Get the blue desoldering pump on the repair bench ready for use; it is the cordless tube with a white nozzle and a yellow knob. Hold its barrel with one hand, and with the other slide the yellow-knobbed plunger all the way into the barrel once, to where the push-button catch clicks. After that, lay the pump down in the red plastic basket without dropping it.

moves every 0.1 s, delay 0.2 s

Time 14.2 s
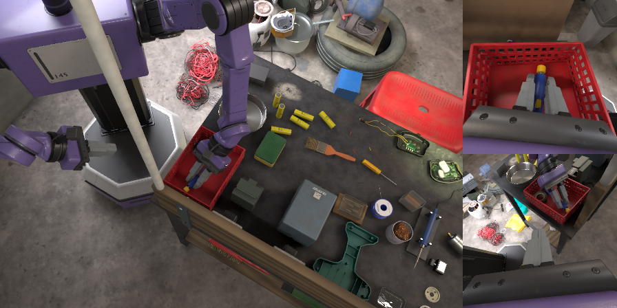C567 R438728347570566526534500406013e317680340 L486771338448567448429500571035e508655396

L500499500
L500491500e502495508
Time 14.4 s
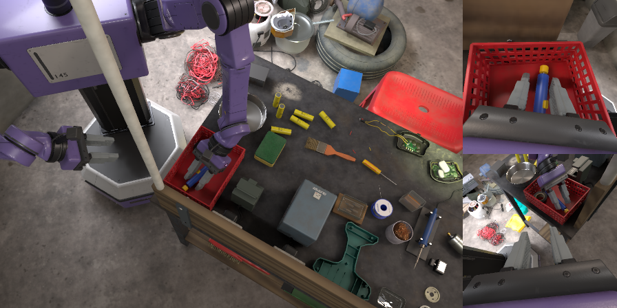C567 R438728347570566526534500406036e317680340 L486771339448567448429500571036e508655396

L501481501e501488517
L503467503e492478525
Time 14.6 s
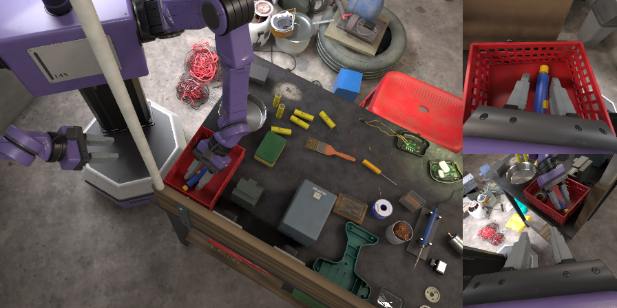C567 R438728347570566526534500406036e317680340 L486771339448567448429500571036e508655396

L506456506
L511449511
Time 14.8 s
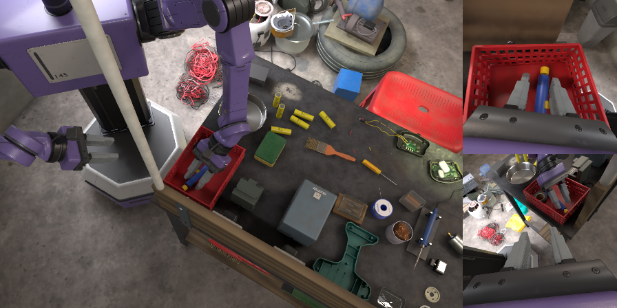C567 R438728346570566526534500406036e317680340 L486769339448567448429500571036e508653398

L516445515
L522446521e464469532
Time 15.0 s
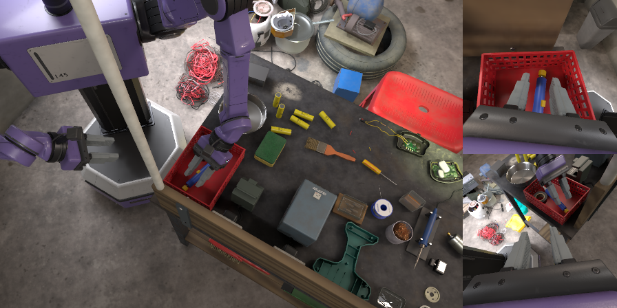C567 R438729347570566526534500406036e317680340 L487762339448567447429500571036e506649402

L526449524e467474531
L525459524e475481527
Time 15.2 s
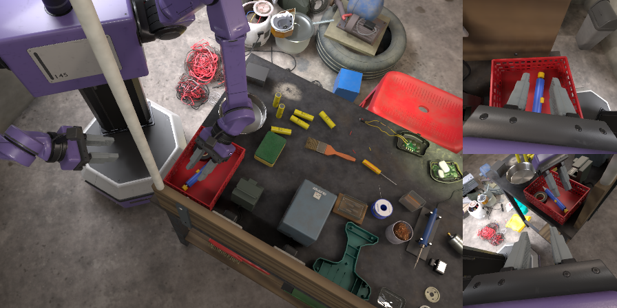C567 R438728347570566526534500406036e317680340 L488756341448567447429500571036e501643408

L521469520e484488522
L514482513
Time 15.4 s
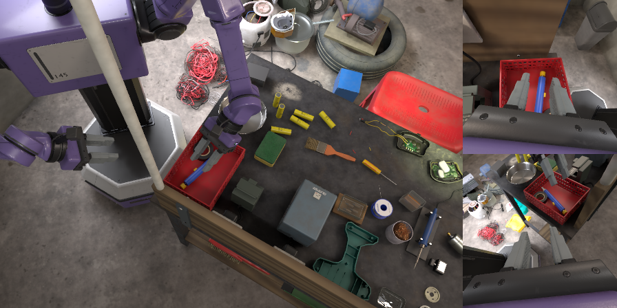C567 R438728347570566526534500406036e317680340 L493745345448567447429501571036e495638413

L508491507
hold
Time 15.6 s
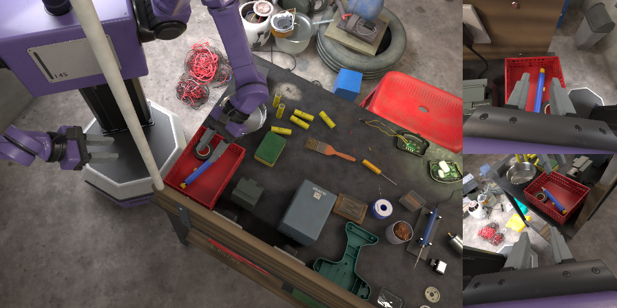C567 R438728347570566526534500406036e317680340 L496739349448567447429500571036e491636417

hold
hold
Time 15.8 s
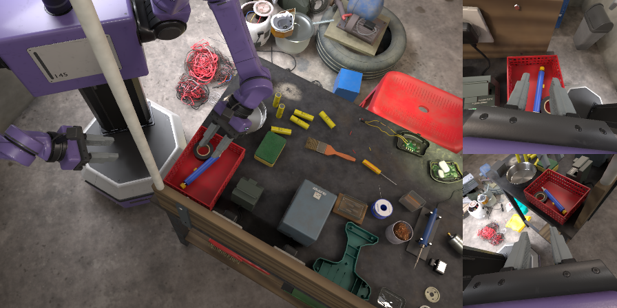C567 R438728347570566526534500406036e317680340 L498737351448567447429500571036e490635418

hold
hold
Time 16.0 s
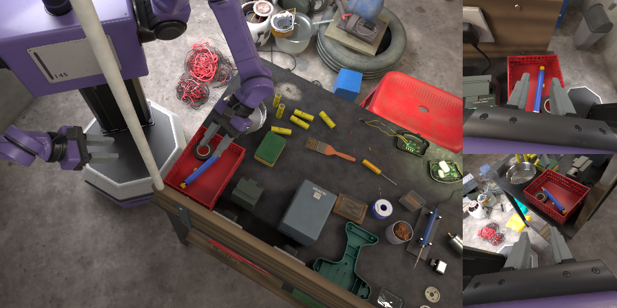C567 R438728347570566526534500406036e317680340 L498737351448567447429500571036e490635418

hold
hold
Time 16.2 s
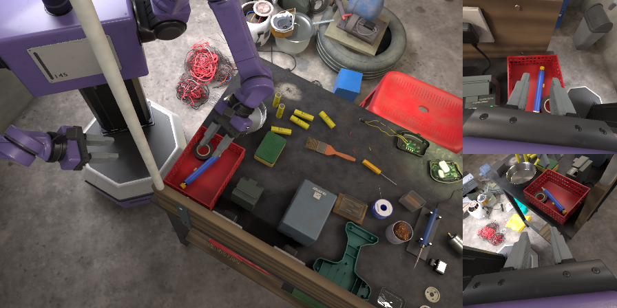C567 R438728347570566526534500406036e317680340 L498737351448567448429500571036e490635418

hold
hold
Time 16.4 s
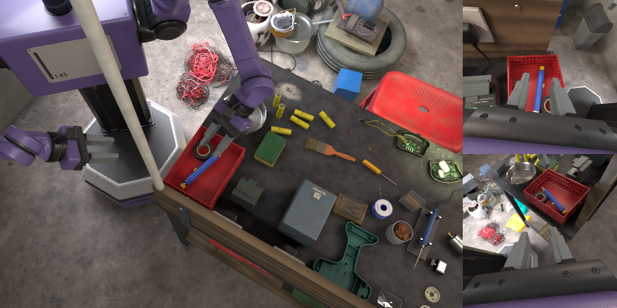C567 R438728347570566526534500406036e317680340 L498737351448567448429500571036e490635418

hold
hold
